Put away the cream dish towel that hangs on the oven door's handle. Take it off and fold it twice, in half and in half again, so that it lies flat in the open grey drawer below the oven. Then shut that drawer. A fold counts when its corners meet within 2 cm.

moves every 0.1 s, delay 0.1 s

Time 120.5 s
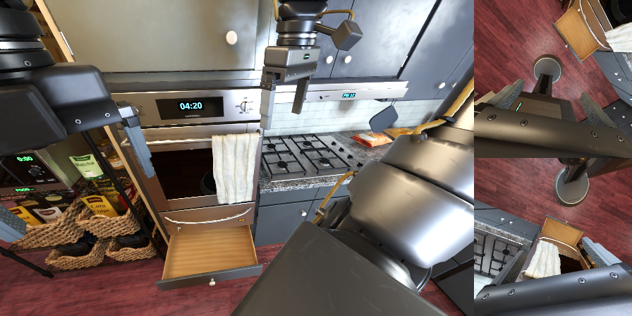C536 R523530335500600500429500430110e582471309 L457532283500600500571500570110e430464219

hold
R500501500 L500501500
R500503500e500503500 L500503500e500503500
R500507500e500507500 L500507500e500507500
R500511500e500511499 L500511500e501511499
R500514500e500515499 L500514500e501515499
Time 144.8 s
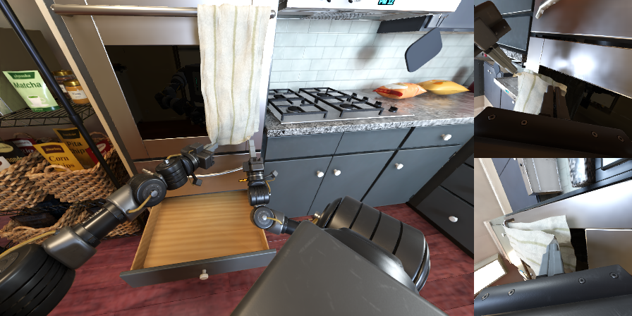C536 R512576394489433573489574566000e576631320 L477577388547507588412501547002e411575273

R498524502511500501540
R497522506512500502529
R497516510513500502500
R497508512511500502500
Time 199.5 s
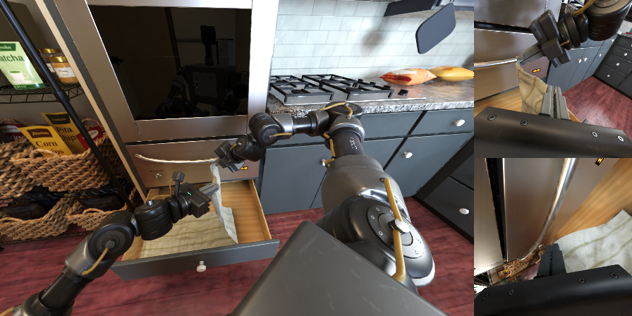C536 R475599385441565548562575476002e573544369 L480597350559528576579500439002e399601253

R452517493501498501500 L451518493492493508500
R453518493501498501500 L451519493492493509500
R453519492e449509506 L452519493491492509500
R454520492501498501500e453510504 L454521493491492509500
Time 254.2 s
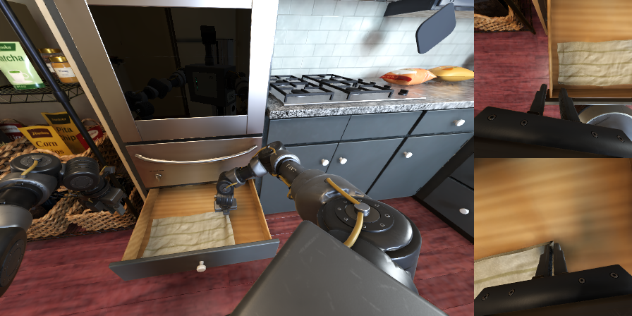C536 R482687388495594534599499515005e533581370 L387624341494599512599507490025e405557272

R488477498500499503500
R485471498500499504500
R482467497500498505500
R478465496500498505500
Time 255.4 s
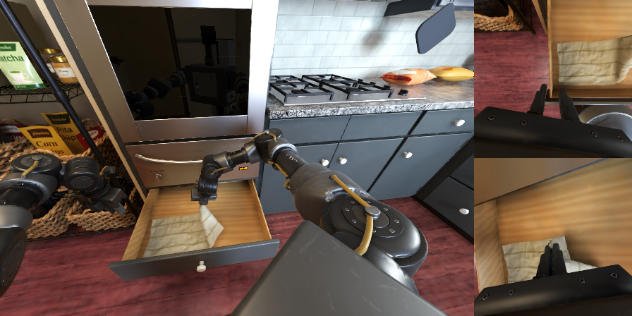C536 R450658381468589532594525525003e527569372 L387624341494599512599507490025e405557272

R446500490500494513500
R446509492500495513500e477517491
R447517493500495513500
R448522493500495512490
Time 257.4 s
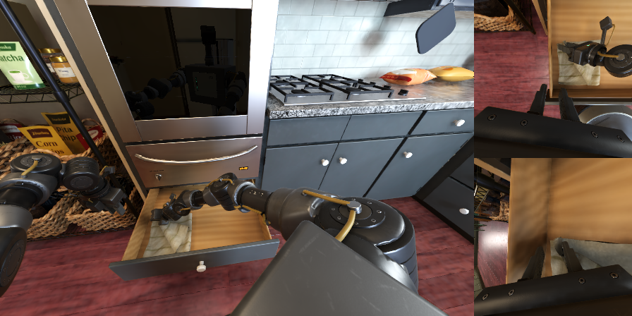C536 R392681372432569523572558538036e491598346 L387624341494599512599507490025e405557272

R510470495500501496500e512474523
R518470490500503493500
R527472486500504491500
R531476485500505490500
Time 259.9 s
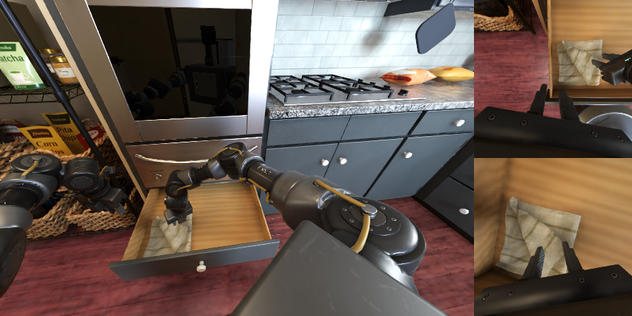C536 R429673362480596517579506561036e497577360 L387624341494599512599507490025e405557273

R516524499502499491500
R511523498502500494500
R507518499501501496500
R503512499e494505495
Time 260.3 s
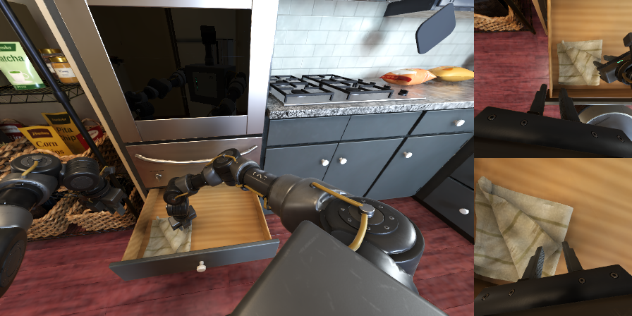C536 R434680361490598519578496562036e493581356 L387624341494599512599507490025e405557272

R501507500
R500503500
hold
hold
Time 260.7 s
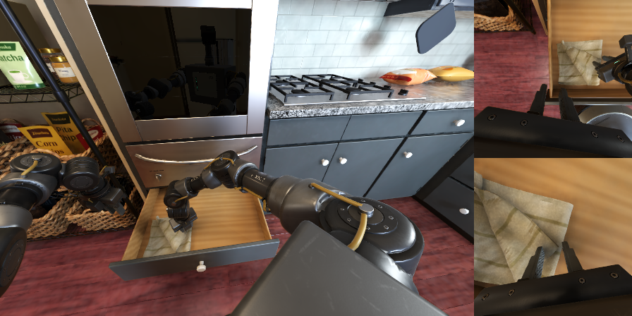C536 R435684361491598519579495561036e492582355 L387624341494599512599507490025e405557272

R500500500501500499500
R500502500502500498500
R499504500503501496500
R500506500503501497500
R500506500
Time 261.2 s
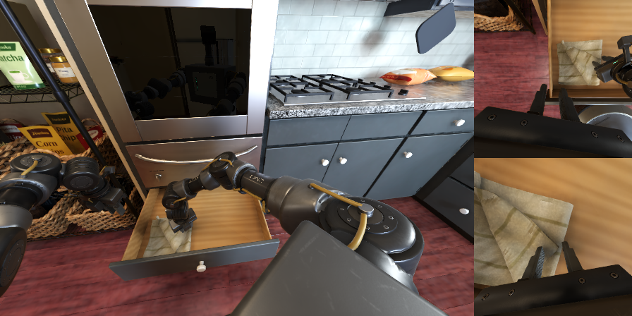C536 R435685361493597521579492561036e490583353 L387624341494599512599507490025e405557272

R501507500
R500506500
R500506500
R500506500
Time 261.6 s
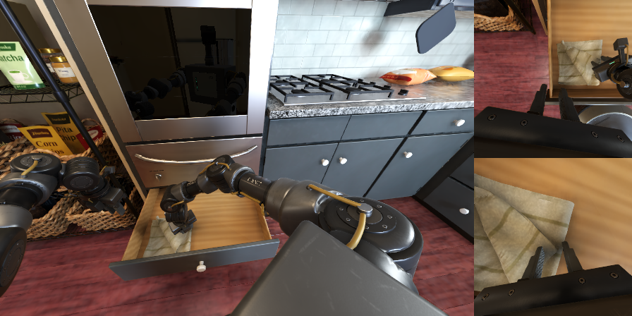C536 R435687361495597523579490561036e488585352 L387624341494599512599507490025e405557272

R500505500
R500500500
hold
R500500500
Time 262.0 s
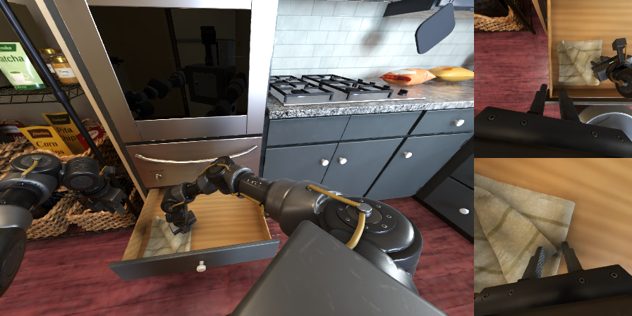C536 R435688361495597523579490561035e488585352 L387624341494599512599507490025e404557273

hold
hold
hold
R500500500500500499490
hold
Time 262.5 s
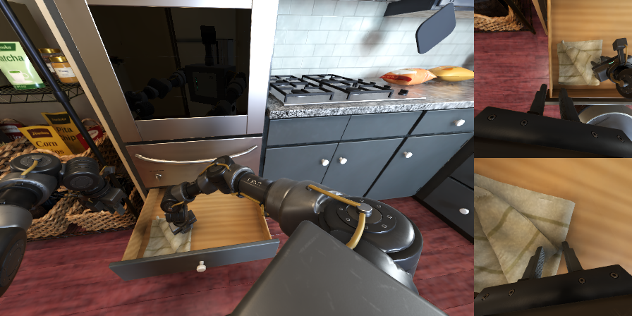C536 R435688361495597523579490561036e488585351 L387624341494599512599507490025e405557273

hold
hold
R500500500500500500497
hold
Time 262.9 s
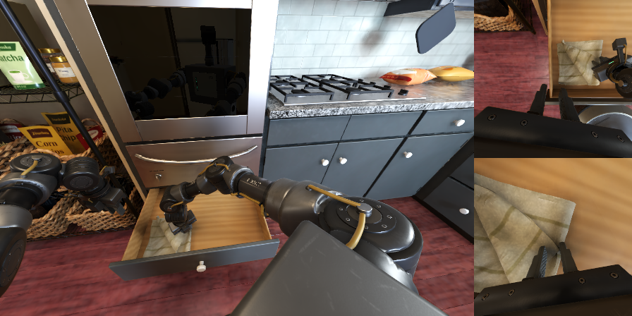C536 R435688361496597523579489561026e488585351 L387624341494599512599507490025e405557273

hold
hold
R500500500500500500490
R500500500500500500490
hold
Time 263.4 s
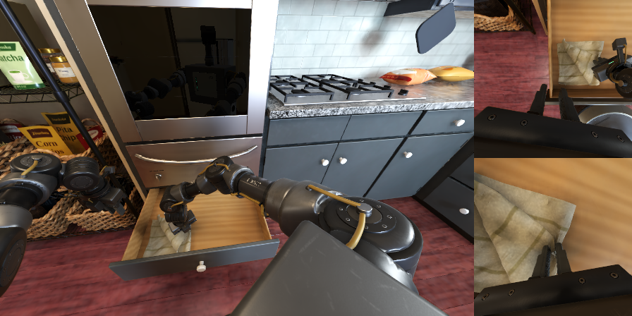C536 R435688361496597523579489561013e488585351 L387624341494599512599507490025e405557273

hold
R500500500500500500494
R500500500500500500494
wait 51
R501499500
R501498500
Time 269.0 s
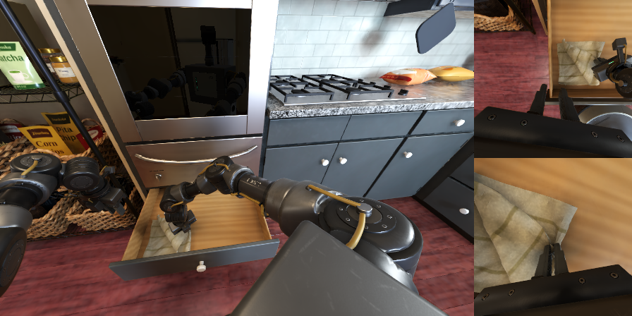C536 R435688361495597523579489561007e488585351 L387624341494599512599507490025e405557273

R500495500
R500494500
hold
hold
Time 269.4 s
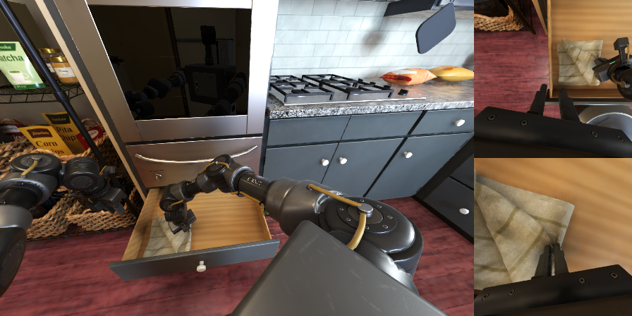C536 R435686361496597523579489561007e488584352 L387624341495599512599507490025e405557273

hold
R498496498499500501500
R497492497498499503500
R494485495497499505500
R492480493495498506500
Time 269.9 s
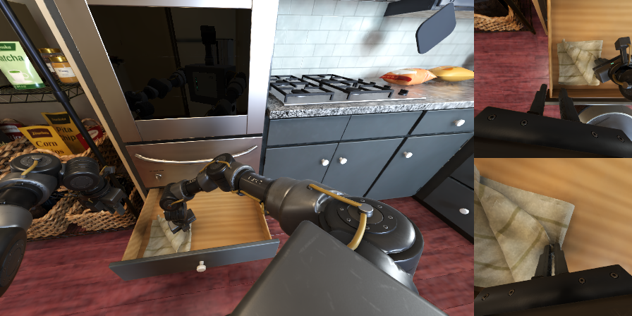C536 R434684361494597522579491561007e489583353 L387624341495599512599507490025e405557272

R488475489493498508500
R485473486491497510500
R481474482489497511500
R476476479487497512500
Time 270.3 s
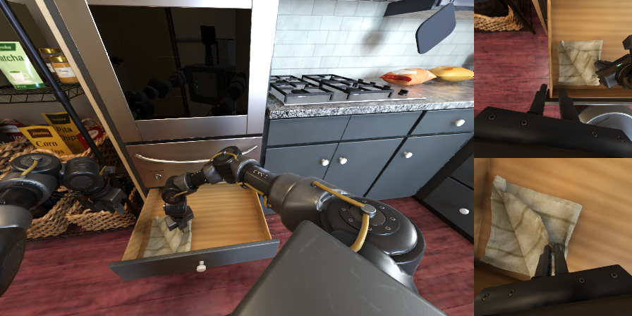C536 R431677358486598515578502563007e494578358 L387624341495599512599507490025e405557273

R472481475485497512500
R471486473484497513500
R469494471483497513500
R469501472483497512500
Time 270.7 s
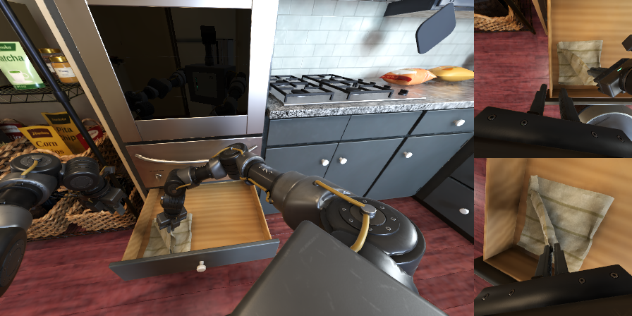C536 R420668348468595494572528563007e498578361 L387624341495599512599507490025e405557273

R469510471483497511500
R469516472483498511500
R473521475485499509500
R476521479488499508521
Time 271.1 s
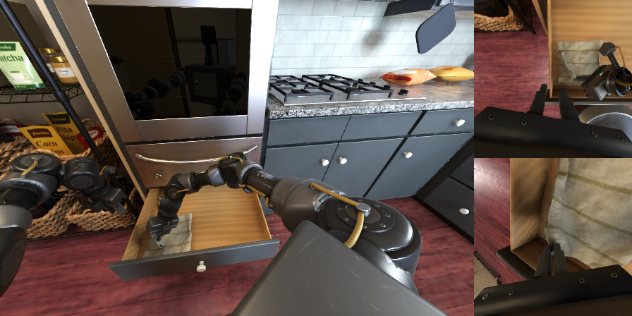C536 R409671337456585472564552557007e496586356 L387624341494599512599507490025e405557273

R481521482491500506500
R485520486493500504500
R490516490495500503500
R492512493497500502500
